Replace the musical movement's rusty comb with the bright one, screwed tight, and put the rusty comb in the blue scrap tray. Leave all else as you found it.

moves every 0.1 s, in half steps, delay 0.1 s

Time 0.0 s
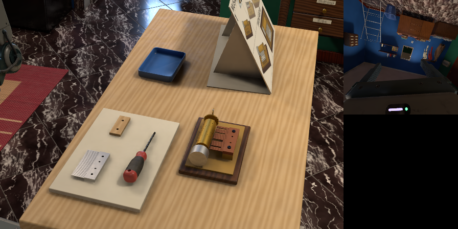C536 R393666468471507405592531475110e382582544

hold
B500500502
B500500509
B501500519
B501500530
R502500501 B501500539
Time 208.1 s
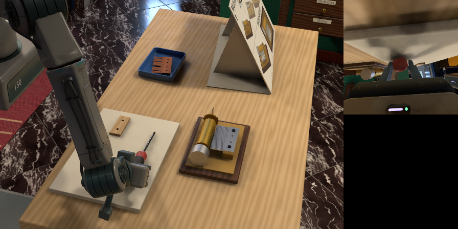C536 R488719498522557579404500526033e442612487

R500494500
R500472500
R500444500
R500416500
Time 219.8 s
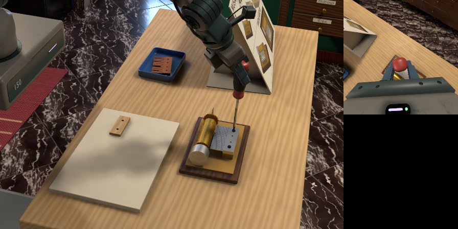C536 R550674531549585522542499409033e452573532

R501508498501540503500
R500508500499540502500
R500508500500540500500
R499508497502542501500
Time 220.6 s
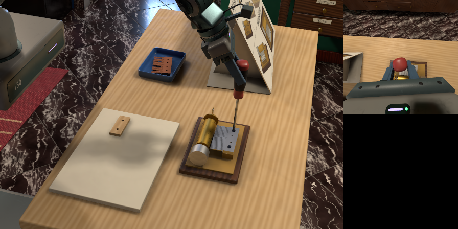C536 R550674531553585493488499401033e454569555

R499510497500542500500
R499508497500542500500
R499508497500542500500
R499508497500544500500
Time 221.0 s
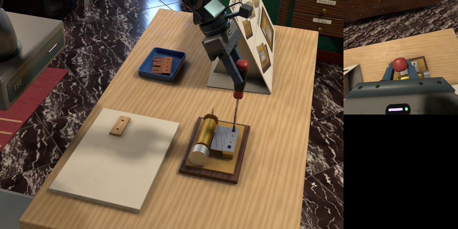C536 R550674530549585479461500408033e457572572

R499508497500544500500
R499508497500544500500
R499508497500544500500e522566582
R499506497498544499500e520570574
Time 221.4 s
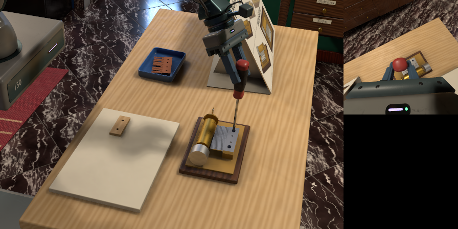C536 R550674530541585467437500422033e461581589

R501506498498544499500
R499506497498542499500
R499506497498530499500
hold
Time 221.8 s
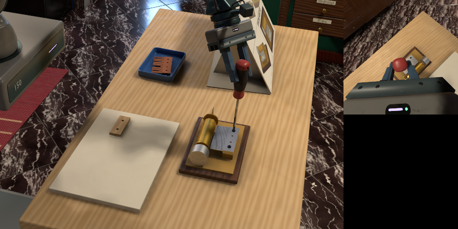C536 R550674530530585457418500442033e464592600

hold
hold
R501502498498492499500
R501496498498482499500
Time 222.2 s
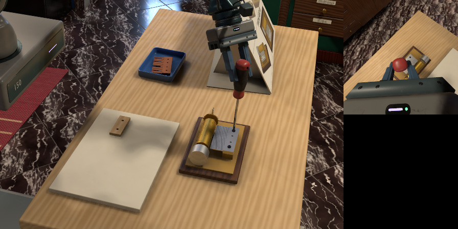C536 R550674530528585456416499446033e465594601

R499482497501484498500
R500466496
R500448500
R496440500503502499500
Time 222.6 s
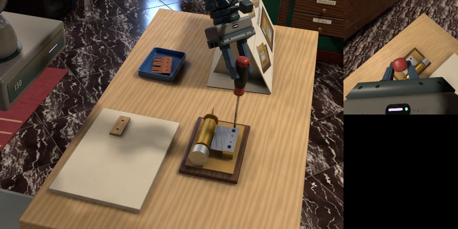C536 R550671530533585459421500438033e462588598

R472456485520508498500
R446484469541516495500
R426518459557522495500e480432399
R418540458563524497500
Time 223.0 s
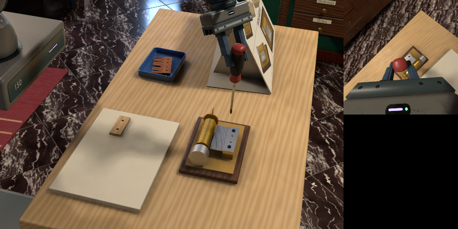C536 R544662527532589469418510444033e458578591

R416550460566526500500
R416550457566526503500
R414548456564526507500
R416546457565526509500e518524391
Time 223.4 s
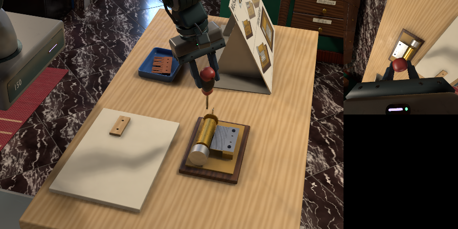C536 R527672518530595507410531470033e456570566

R415546459564526514500e525540391
R414546456565526517500e525554386
R415544455566524519500
R415546455562522522500
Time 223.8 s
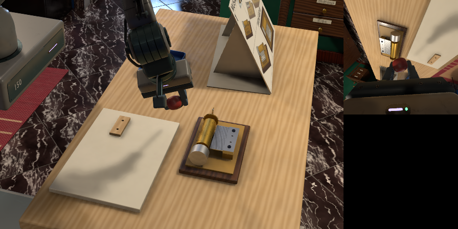C536 R509681509527585545404529503033e460577543

R422552459556518523500
R432560465548514521500
R452572475535508515500
R470582484523506509500
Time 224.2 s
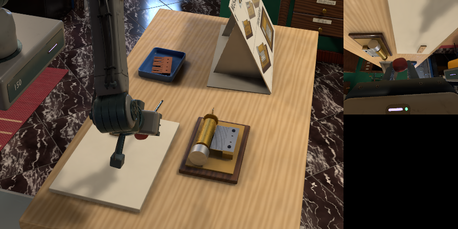C536 R492692500523564573403507524033e462595519

R485586493e513580463
R494584499
R499568502500500500500
R500548500
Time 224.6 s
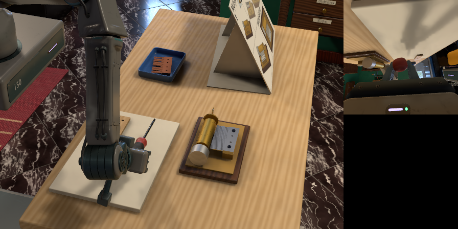C536 R488710497522558579404500526033e464612509

R500532500
R500522500
R500510500
hold
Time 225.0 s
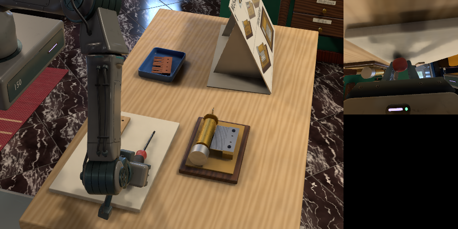C536 R488718498522557579404500526033e465618507

hold
R500500500500500500522
R500500500
hold
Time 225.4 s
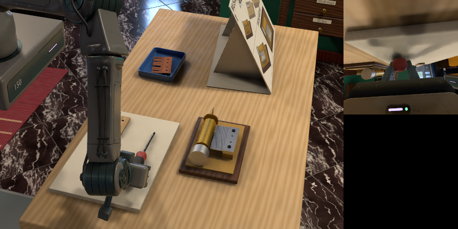C536 R488719497522558579404500527048e465619507

hold
R500496500
R499476497
R497452493
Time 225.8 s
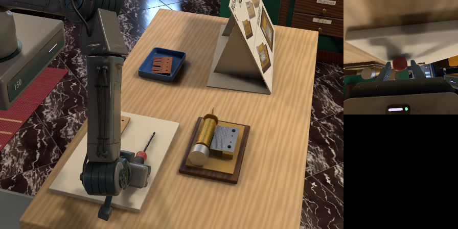C536 R488718497522557579404500527055e465618507

R495428490e492448514
R493414489494502499506e490430524
R484412499481506493500e485402543
R474418512468510487508
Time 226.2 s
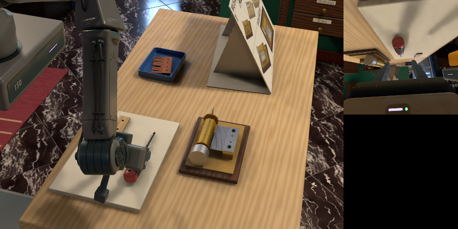C536 R487702495524560576404503528061e463607510

R465432526455514482500
R461444532445518478508
R459448536444518477500
R457450535448518477504
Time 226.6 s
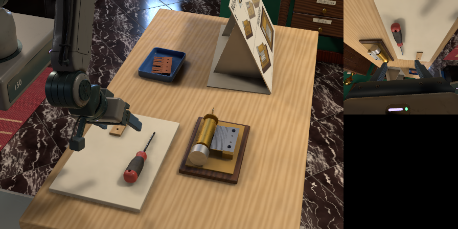C536 R480688501542577548410528534076e455579526

R464460527457516483500
R474472519468512487500
R488486512
R496496502496500500500
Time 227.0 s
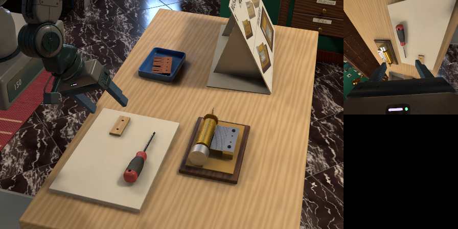C536 R473681506556581520418548532080e439560540

hold
R500500500500500500500
hold
hold
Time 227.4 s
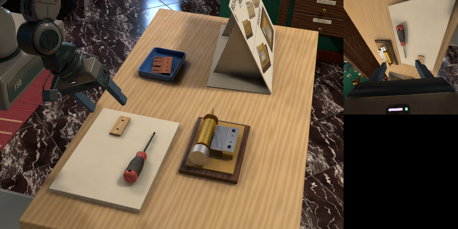C536 R473681506555581519418548531080e437559541

hold
hold
hold
hold
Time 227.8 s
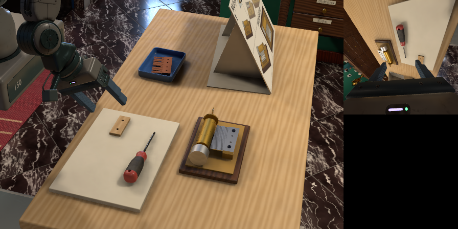C536 R473681506555581519418548531080e437559541

hold
hold
hold
hold
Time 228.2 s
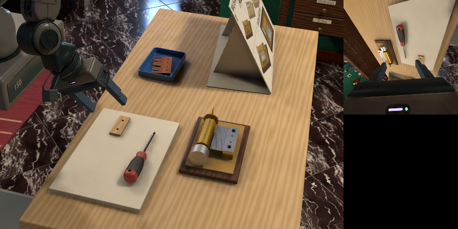C536 R473681506555581519418548531080e437559541

done
